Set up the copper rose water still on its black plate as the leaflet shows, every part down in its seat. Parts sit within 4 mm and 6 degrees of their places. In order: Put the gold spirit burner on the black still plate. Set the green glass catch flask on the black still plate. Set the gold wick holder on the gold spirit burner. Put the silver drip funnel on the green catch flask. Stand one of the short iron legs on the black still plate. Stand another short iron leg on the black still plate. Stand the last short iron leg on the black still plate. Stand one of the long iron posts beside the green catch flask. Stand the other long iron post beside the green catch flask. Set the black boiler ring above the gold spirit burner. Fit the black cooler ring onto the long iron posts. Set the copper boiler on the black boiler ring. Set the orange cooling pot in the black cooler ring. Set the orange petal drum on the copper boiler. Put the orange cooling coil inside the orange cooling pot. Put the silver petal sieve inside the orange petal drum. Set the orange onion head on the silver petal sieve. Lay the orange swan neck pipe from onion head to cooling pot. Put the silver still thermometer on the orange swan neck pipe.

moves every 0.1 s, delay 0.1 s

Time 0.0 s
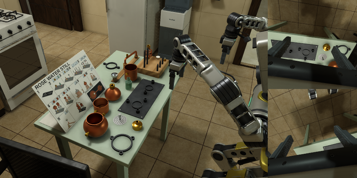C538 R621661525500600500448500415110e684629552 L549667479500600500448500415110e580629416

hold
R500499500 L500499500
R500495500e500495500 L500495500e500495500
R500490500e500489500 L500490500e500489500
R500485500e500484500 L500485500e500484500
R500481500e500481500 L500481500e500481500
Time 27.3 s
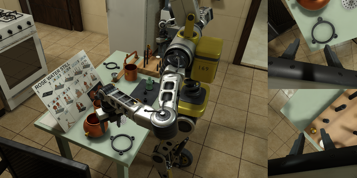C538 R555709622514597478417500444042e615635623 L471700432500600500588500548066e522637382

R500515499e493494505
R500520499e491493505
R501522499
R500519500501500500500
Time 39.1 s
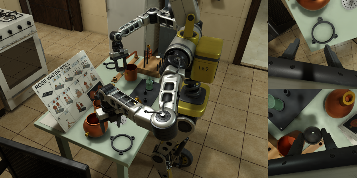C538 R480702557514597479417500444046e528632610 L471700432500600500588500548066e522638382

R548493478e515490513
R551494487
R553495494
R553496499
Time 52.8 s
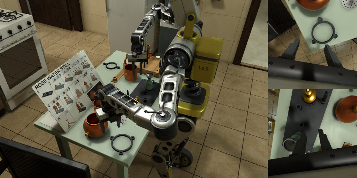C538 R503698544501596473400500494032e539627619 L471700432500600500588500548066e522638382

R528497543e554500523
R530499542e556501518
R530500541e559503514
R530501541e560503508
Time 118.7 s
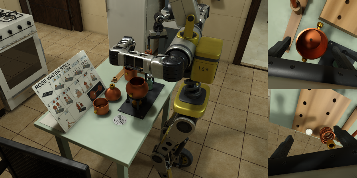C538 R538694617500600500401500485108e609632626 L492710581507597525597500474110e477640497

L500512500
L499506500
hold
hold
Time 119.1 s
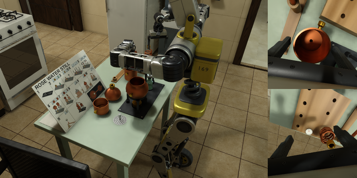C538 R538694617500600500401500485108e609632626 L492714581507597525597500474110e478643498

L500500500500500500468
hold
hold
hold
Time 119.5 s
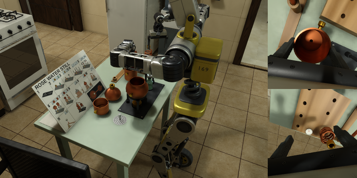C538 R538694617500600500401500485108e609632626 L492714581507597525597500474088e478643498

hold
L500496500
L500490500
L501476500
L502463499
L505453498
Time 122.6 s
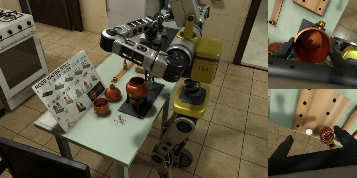C538 R538694617500600500401500485108e609632626 L522668551507597525597500474088e471612483

L500504500
L500504500
L500504500
hold
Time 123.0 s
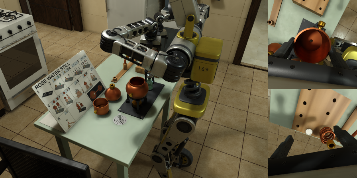C538 R538694617500600500401500485108e609632626 L522670551507597525597500474088e471613483

hold
L500499500
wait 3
L500500500500500500522
hold
L500500500
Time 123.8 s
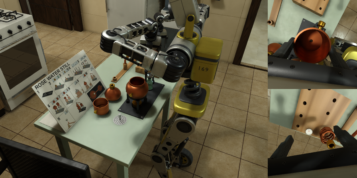C538 R538694617500600500401500485108e609632626 L522670551507597525597500474097e471613483

hold
L500499500
L500491500
L499481499
L494472496
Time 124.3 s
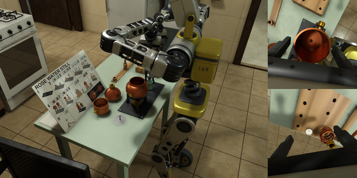C538 R538694617500600500401500485108e609632626 L522669551507597525597500474110e471612483

L487469491499500500500
L474481483498500501500
L463498477497500501500
L458507473496500501500
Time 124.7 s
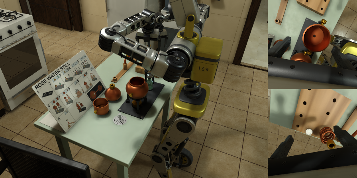C538 R538694617500600500401499485108e609632626 L516658547506597524597500474110e470608476

L457510473496500501500
L458512473496500501500
L459514473496500501500
L459517473497500501500
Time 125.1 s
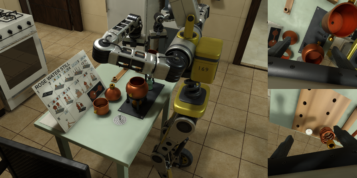C538 R538694617500600500401500485108e609632626 L498662535505598518597500474110e465614459

L461520474497500501500
L463523475496500502500
L464526475496500502500
L466529476496500501500e502512477
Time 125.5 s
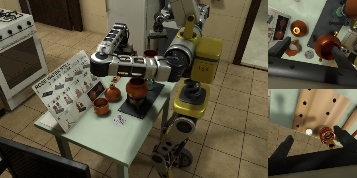C538 R538694617500600500401500485108e609632626 L480670523504599513597500474110e464620445

L468532477496500501500
L471534478496500501500
L472536478497500501500
L473537479497500502500
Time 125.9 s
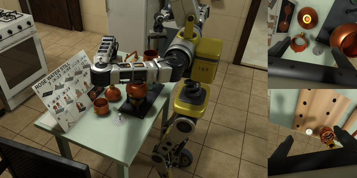C538 R538694617500600500401500485108e609632626 L466684513503600508597500474110e465627437

L474537479497500502500
L474537479497500501500
L476535480497500501500
L482530486497500501500
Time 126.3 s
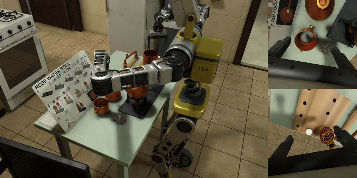C538 R538694617500600500401500485108e609632626 L455701503501600503596500474110e467634432

L489523491
L495512496
hold
hold
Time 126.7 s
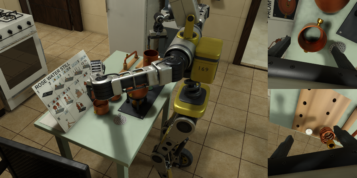C538 R538694617500600500401500485108e609632626 L449711499500600500596500474110e467638431

hold
hold
L500510500
L500521500500499500500e499506505
L501525499
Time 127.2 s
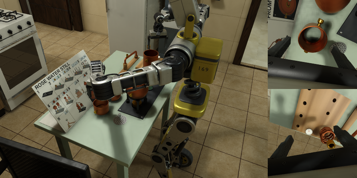C538 R538694617500600500401500485108e609632626 L449712499500600500597500474110e467639431

L500521500
L500512500
L500504500
hold
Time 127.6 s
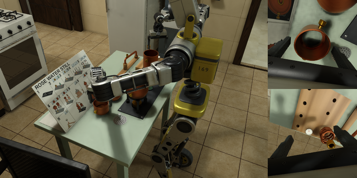C538 R538694617500600500401500485108e609632626 L449721498500600500597500474110e467642433

hold
L500500500500500500467
hold
hold
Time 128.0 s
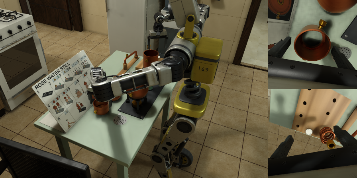C538 R538694617500600500401500485108e609632626 L449721498500600500597500475092e467642433

hold
L500499500
L500495500
L501488500
L506473502
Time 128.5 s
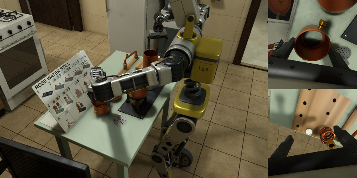C538 R538694617500600500401500485108e609632626 L449721498500600500597500474087e467642433

L512460503
L518453504
L523452504
L525452505
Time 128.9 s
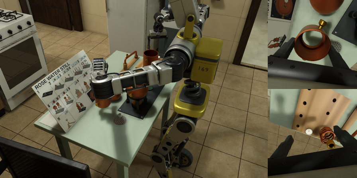C538 R538694617500600500401500485108e609632626 L454705500500600501597500475087e467635430

L525451505e500478502
L525451505e500476504
L526452505e501475504
L529456505
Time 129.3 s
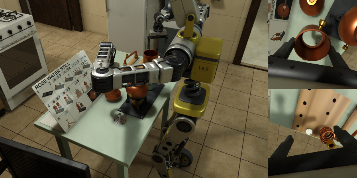C538 R538694617500600500401500485108e609631626 L465684502500600500597500474087e467626429

L534459507
L541471509
L548485510
L551497510
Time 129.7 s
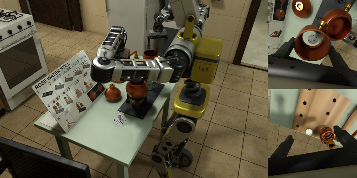C538 R538694617500600500401500485108e609632626 L480667505500600500597500475087e467617434

L548505509
L535512507
L520516505
L509511502
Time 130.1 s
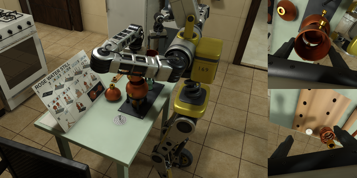C538 R538694617500600500401500485108e609632626 L500668508499600500597501475087e466614445

hold
L500500500
hold
hold
hold
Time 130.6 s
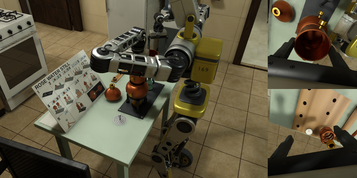C538 R538694617500600500401500485108e609632626 L502672509500600500597500474087e465615447

L500500500
L500503500
L499505500
L499505500
L500504500
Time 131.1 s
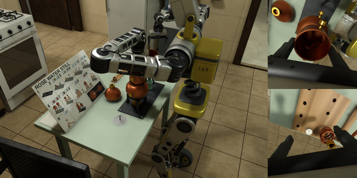C538 R538694617500600500401500485108e609632626 L502673509500600500597500474087e465616447

L501504500
L500505500
L500505500
L500504500
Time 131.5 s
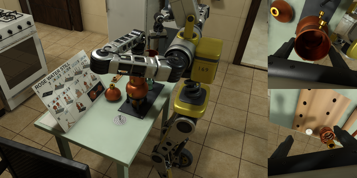C538 R538694617500600500401500485108e609632626 L502675509500600500597500475087e465617447

L500504500
L500503500
hold
hold
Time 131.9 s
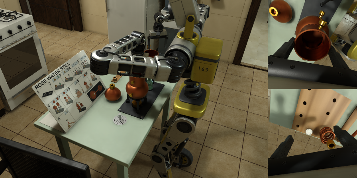C538 R538694617500600500401500485108e609632626 L502677509500600500597500474087e465618447

L500499500
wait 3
R495494504496500500460 L500500500500500500523
R490488508492500499460
R485485514490499498460
R480484518488499498500 L500499500
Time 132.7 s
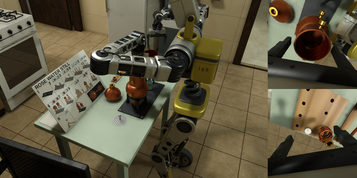C538 R536691619500600494401499485108e607632626 L502677509500600500597500475110e465618447

R477485521488499498500 L500492500
R477490521490499498500 L498485499
R483500515494500499460 L488478495
R491509508498500500478 L476475489499500500500
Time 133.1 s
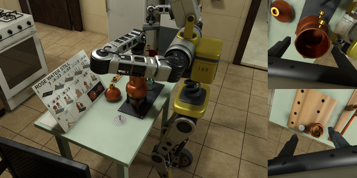C538 R526685628504597477401500483068e596631630 L501673509500600500597500474110e465616446

R497508503500500500500 L465479483
R499502501500500500500 L457489480
L454503479
L455515479
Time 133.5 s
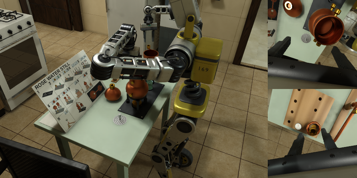C538 R524687630504597474401500483046e592631631 L487665502500600500597500474110e468616433

L458523481
L462525482
L471524486e506508485
L481519492e503506492
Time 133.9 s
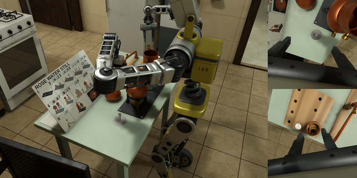C538 R524687630504597474401500483046e592631631 L469673493500600500597499474110e471624422

L491510497
hold
R501501500 L500501500
hold
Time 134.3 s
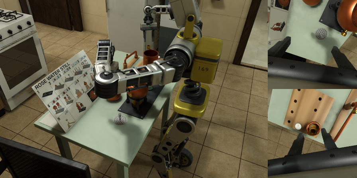C538 R524687630504597474401500483046e592631631 L463679491500600499597500474110e472625420

R500501500
R500508500
R500515500
R500519500
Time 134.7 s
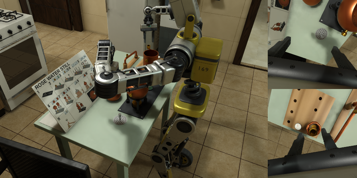C538 R524690630504597474401500483046e592631631 L463679491500600499597500474110e472625420

R500520500
R500518500
R500514500
R500508500
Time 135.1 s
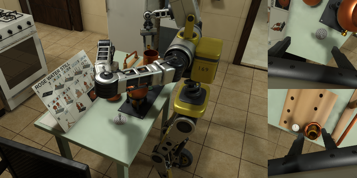C538 R524698630504597474401500483046e592633631 L463679491500600499597500474110e472625420

hold
hold
hold
R500499500500500500467
hold
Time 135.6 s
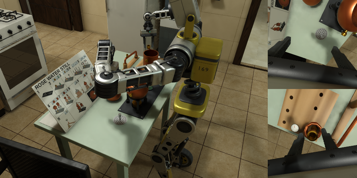C538 R524699630504597474401500483046e591633631 L463679491500600499597500474110e472625420

R500500500
hold
R500492500
R500479500
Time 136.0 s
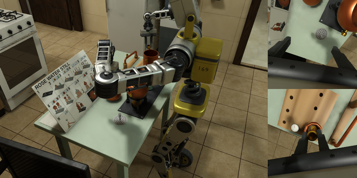C538 R524699630504597474401500483024e591633631 L463679491500600499597500474110e472625420

R500470500
R500469500
R500478500
R500490500
